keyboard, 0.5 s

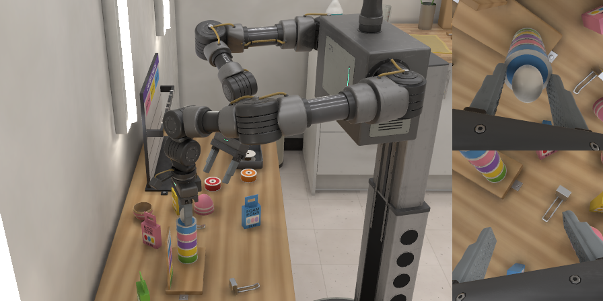R -35 893 1509, -42 83 -38, -67 0 75, 77. L -119 924 1337, 0 100 0, -33 0 95, 47. Camera 1089, 0 47 88, 100 1 0

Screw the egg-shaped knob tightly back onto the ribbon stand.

L> x29
